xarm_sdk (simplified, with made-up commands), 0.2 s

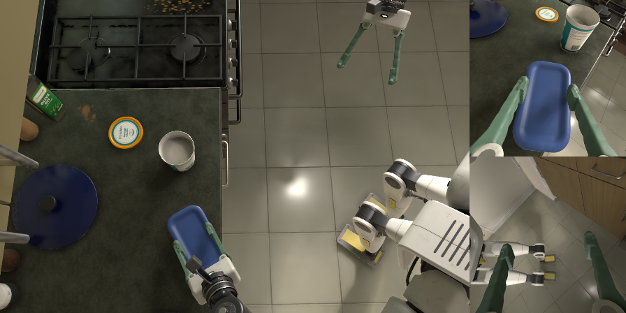R 472 -33 131, -31 69 -66, 94 13 -30, 124. L 542 573 95, 70 -26 -66, -35 -94 0, 69. Camera 437 559 1030, 17 -21 -96, -77 -63 1
right.set_servo_cartesian([471.9, -33.1, 131.4, -155.2, -43.7, 80.3])
right.set_gripper_position(850)
left.set_servo_cartesian([541.6, 573.0, 95.3, 179.8, -48.7, -20.3])
left.set_gripper_position(474)

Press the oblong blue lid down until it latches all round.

right.set_servo_cartesian([471.1, -33.7, 131.8, -155.2, -43.7, 80.3])
left.set_servo_cartesian([560.9, 566.9, 124.2, 179.5, -49.1, -20.6])
left.set_gripper_position(748)
